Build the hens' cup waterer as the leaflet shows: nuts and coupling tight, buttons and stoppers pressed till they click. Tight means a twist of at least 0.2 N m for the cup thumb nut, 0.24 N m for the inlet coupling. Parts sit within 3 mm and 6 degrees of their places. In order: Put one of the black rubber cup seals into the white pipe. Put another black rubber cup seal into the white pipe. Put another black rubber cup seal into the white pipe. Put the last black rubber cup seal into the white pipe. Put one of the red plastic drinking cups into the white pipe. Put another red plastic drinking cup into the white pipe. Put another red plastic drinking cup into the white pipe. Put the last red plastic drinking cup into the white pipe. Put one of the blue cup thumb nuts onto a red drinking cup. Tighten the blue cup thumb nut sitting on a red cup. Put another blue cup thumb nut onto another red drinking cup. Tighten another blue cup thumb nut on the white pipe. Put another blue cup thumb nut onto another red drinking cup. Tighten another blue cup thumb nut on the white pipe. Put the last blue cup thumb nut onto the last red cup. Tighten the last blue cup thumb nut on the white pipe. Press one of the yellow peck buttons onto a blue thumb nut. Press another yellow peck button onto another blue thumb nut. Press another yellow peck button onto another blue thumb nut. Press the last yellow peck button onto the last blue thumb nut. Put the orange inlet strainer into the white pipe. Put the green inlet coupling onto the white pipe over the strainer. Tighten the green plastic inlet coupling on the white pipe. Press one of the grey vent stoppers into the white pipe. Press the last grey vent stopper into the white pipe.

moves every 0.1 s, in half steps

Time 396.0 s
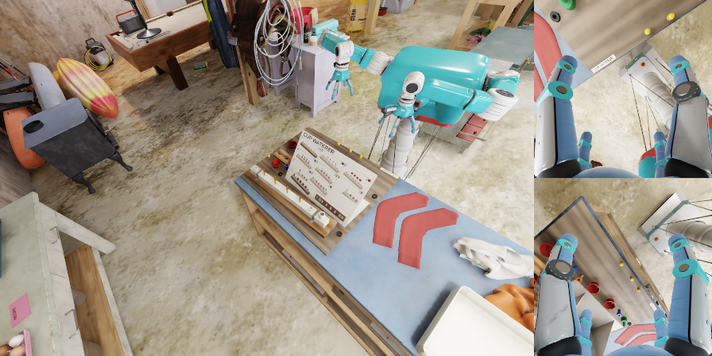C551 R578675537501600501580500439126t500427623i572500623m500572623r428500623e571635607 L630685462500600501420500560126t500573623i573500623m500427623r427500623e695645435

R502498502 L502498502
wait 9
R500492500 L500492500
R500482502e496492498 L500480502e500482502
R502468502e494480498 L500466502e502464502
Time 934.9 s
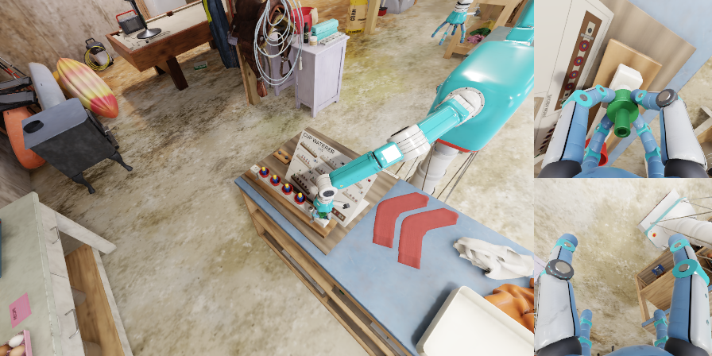C551 R731650592499600500425499434126t500427623i572500623m500572623r428500623e801595571 L535723375500600500536500407030t500521623i522500623m500478623r478500623e595631383

L502498500500554500500
L502498500500554502500
L502498500500556502500
L502498500500556500500
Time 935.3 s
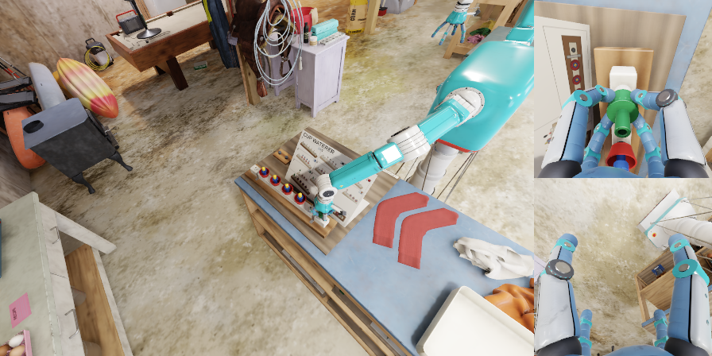C551 R731650592499600500425499434126t500427623i572500623m500572623r428500623e801595571 L535723374500600500495500400030t500521623i521500623m500478623r478500623e595631382

L502498500500554500500
L502498500500554502500
L502498500500554502500
L502498500500542500500
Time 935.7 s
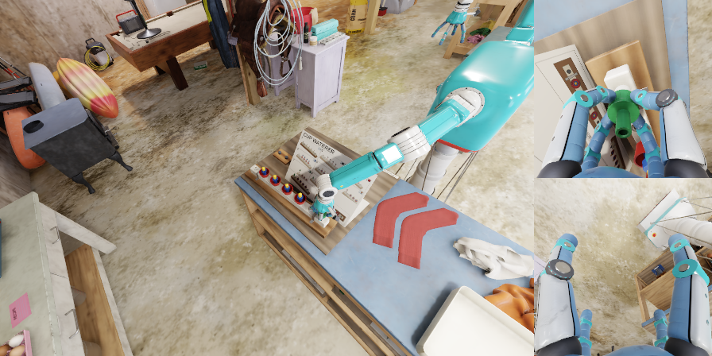C551 R731650592499600500425499434126t500427623i572500623m500572623r428500623e801595571 L535723374500600500458500409030t500521623i520500623m500478623r478500623e596632382

L500498500500528500500i482500491r520500490
L500498500500490500500
hold
hold
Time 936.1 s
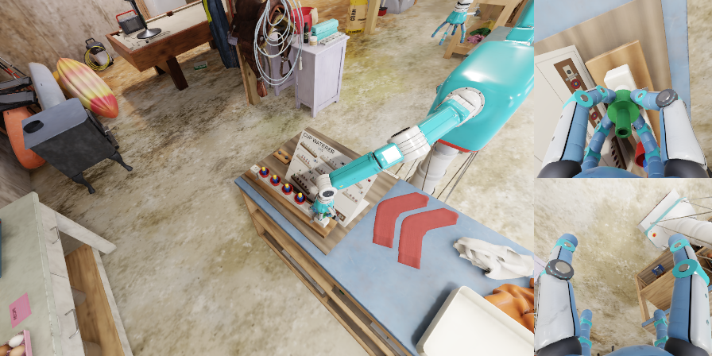C551 R731650592499600500425499434126t500427623i572500623m500572623r428500623e801595571 L535723374501600500461500408030t500521623i521500623m500478623r478500623e596632382

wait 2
Lt500492497i489500496m500511496r512500496
Lt500499500i499500500m500501500r501500500
Lt500501500i501500500m500499500r499500500
Lt500503500i502500500m500498500r498500500
Lt500504499i503500499m500497499r497500499
Lt500507500i508500500m500493500r493500500
Li508500500
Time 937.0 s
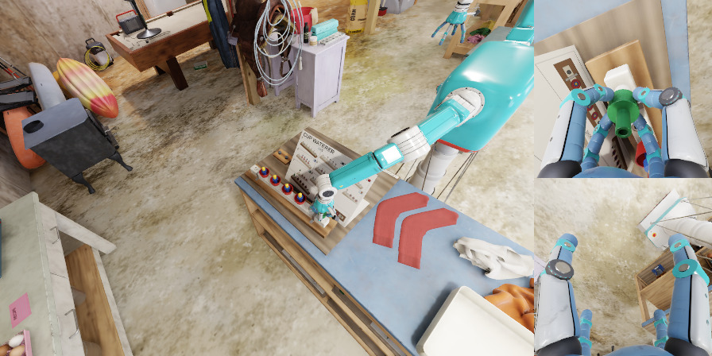C551 R731650592499600500425499434126t500427623i572500623m500572623r428500623e801595571 L535723375501600500460500408036t500525623i524500623m500475623r475500623e596632382

Lr495500500
Lt500502500i503500500
hold
L502488500
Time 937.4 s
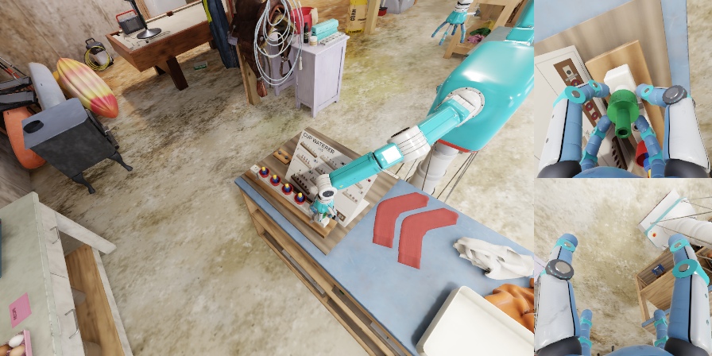C551 R731650592499600500425499434126t500427623i572500623m500572623r428500623e801595571 L535723375501600500460500408047t500530623i531500623m500470623r469500623e596632382

L502466498
L502442500500502500500
L504424502500506500500
L514422509500520502500
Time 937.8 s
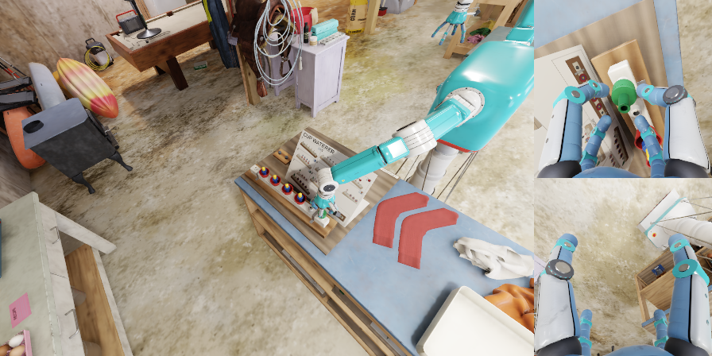C551 R731650592499600500425499434126t500427623i572500623m500572623r428500623e801595571 L535713375500600500458500409048t500530623i531500623m500470623r469500623e598624381

L535434527500546502500
L552456542500568500500
L556482558500582500500
L548502560500578500500
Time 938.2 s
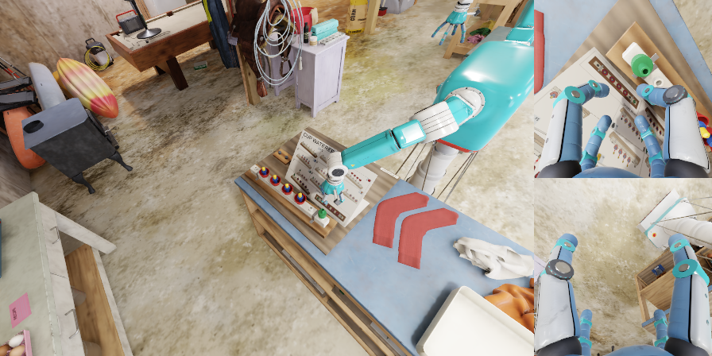C551 R732650592499600500425499434126t500427623i572500623m500572623r428500623e801595571 L544703384500600500422500438048t500530623i531500623m500470623r469500623e605610381

L534510549500560500500
L519510531500536500500
L509504514500516500500
hold
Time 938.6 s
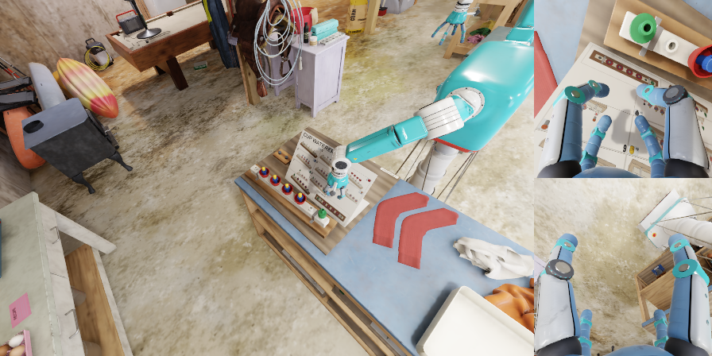C551 R731650592499600500425499434126t500427623i572500623m500572623r428500623e801595571 L550705391500600500406500465048t500530623i531500623m500470623r469500623e607608381

hold
hold
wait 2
L498500498
hold
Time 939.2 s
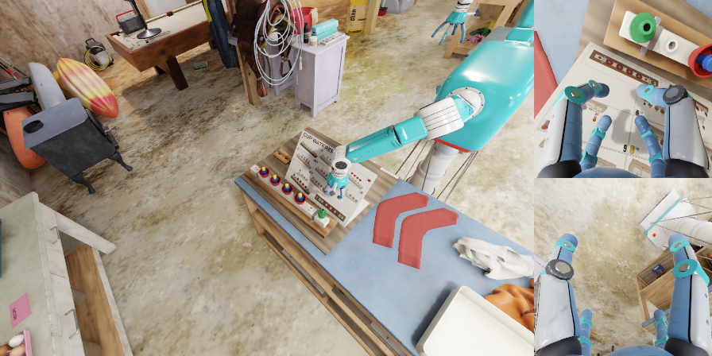C551 R731650592499600500425499434126t500427623i572500623m500572623r428500623e801595571 L549705391500600500406500465048t500530623i531500623m500470623r469500623e607609381

hold
L502498500
hold
B503500504
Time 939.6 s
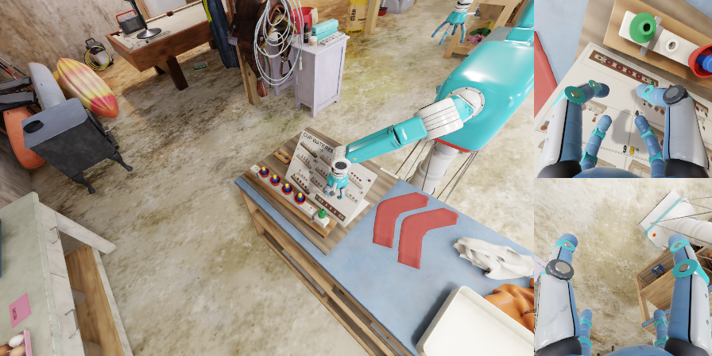C551 R731650592499600500425499434126t500427623i572500623m500572623r428500623e801595571 L549706391500600500406500465048t500530623i531500623m500470623r469500623e606609381

B512500516
L498498502 B522501533
R492500506 L494500504500498500500 B526501547
R492500504 L496500500 B523500545
